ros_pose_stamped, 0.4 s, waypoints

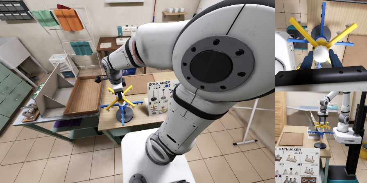R 360 195 296, 0 0 -100, 99 14 0, 44. Base. Head -9 51. Camera -1 138 756, 62 -10 -78, -16 -99 0
pose: {position: {x: 0.3602, y: 0.1945, z: 0.2961}, orientation: {x: 0.657, y: 0.754, z: 0.000, w: 0.001}}
gripper: {position: 0.0439}
base: {forward: 0.0000, left: 0.0000, turn_left: 0.000}
head: {pan: -0.157, tilt: 0.891}

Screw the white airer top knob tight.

pose: {position: {x: 0.3603, y: 0.1952, z: 0.2967}, orientation: {x: 0.916, y: 0.402, z: 0.000, w: 0.001}}
gripper: {position: 0.0342}
base: {forward: -0.0004, left: 0.0000, turn_left: 0.001}
head: {pan: -0.155, tilt: 0.891}
